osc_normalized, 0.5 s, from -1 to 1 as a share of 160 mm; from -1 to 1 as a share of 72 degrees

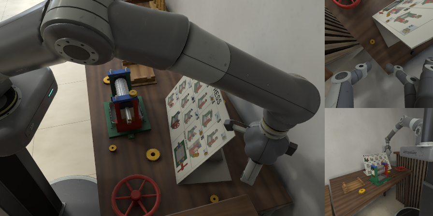R 738 -31 210, -4 4 -100, 39 92 2, 37, tips 0 -32 176, 30 122 159, 0 29 178, -30 124 157. Base. Camera 532 -427 845, -6 68 -73, 100 9 0

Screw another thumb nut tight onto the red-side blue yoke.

[-0.236, -0.067, -0.636, 0.004, -0.010, 0.074, 0.51, 0.000, 0.000, 0.000, 0.000, 0.000, 0.000, 0.000, 0.000, 0.000, 0.000, 0.000, 0.000, 0.000, 0.000, 0.000]
